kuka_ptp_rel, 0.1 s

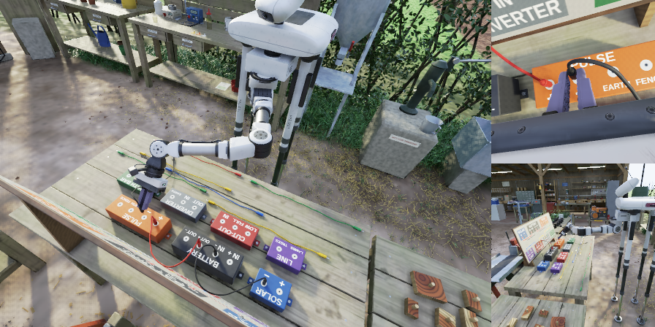R joints -27 89 93 91 -50 -71 -71, 912 -175 126, 66 0 -75, -1 -100 -1, 12. Torso joints 664. Base. Camera 1208 311 854, -67 -24 -71, -42 90 9

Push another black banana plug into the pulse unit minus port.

PTP_REL {A1 -0.03, A2 -0.04, A3 0.04, A4 0.11, A5 0.21, A6 0.02, A7 -0.26}
GRIP(0.0)
